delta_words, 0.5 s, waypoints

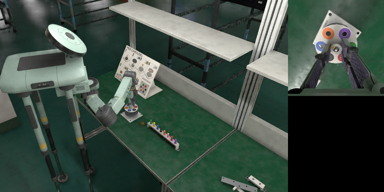R -93 1118 1382, 0 100 0, 32 0 95, 23. Base. Camera 2013, 0 60 80, 100 0 0

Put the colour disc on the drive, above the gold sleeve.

R down 6 tipaway 0 open 12 B500500500
